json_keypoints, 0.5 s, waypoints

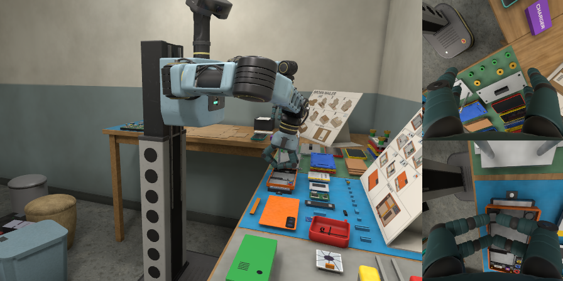R 353 -69 24, -21 0 -98, 98 -1 -21, 7, tips 19 -11 110, 19 12 110, -19 6 108, -19 -7 108. L 331 370 154, 0 0 -100, 50 87 0, 112, tips 19 66 131, 19 -66 131, -19 -66 131, -19 66 131. Base. Camera 448 -1014 321, -32 92 -21, 94 33 1
{"right": {"points": [378.1, -68.8, 141.6, 340.3, -68.6, 27.0, 366.3, -68.8, 21.5], "thumb": [18.6, -10.8, 109.7], "index": [18.6, 11.9, 109.9], "middle": [-18.6, 6.5, 107.5], "ring": [-18.6, -6.5, 107.6]}, "left": {"points": [331.3, 370.2, 273.9, 364.0, 426.9, 153.6, 298.4, 312.7, 154.1], "thumb": [18.6, 66.1, 131.1], "index": [18.6, -66.0, 131.1], "middle": [-18.6, -66.0, 131.1], "ring": [-18.6, 66.1, 131.1]}, "base": [0.0, 0.0, 0.000]}

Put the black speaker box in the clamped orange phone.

{"right": {"points": [378.1, -70.1, 136.9, 344.0, -69.6, 21.4, 364.1, -70.0, 17.3], "thumb": [18.6, -7.0, 107.2], "index": [18.6, 5.7, 105.9], "middle": [-18.6, 4.9, 106.3], "ring": [-18.6, -4.9, 106.3]}, "left": {"points": [331.3, 369.7, 273.9, 364.0, 426.6, 153.8, 298.4, 312.5, 154.1], "index": [18.6, -66.1, 131.1], "middle": [-18.6, -66.1, 131.0], "ring": [-18.6, 66.1, 131.0]}, "base": [0.1, -0.3, 0.000]}
